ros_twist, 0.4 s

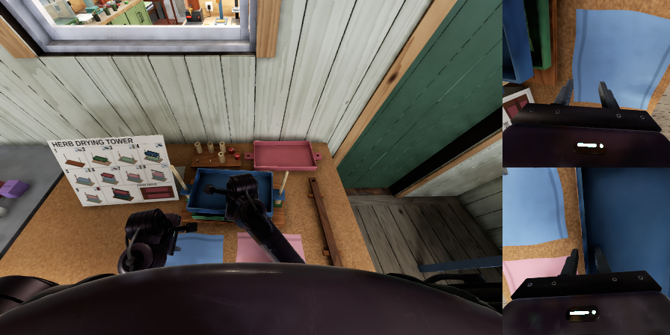R 350 83 118, 3 25 -97, 100 -6 1, 30. L 257 252 106, 6 0 -100, -100 0 -6, 48. Base. Head 0 54. Camera 124 8 718, 58 0 -81, 0 -100 1

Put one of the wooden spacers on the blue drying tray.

right_twist: {linear: {x: -0.001, y: -0.002, z: 0.048}, angular: {x: 0.00, y: 0.00, z: 0.00}}
right_gripper: {position: 0.030}
left_twist: {linear: {x: 0.000, y: 0.000, z: 0.000}, angular: {x: 0.00, y: 0.00, z: 0.00}}
left_gripper: {position: 0.048}
cmd_vel: {linear: {x: 0.000, y: 0.000}, angular: {z: 0.000}}
head: {pan: 0.00, tilt: 0.00}
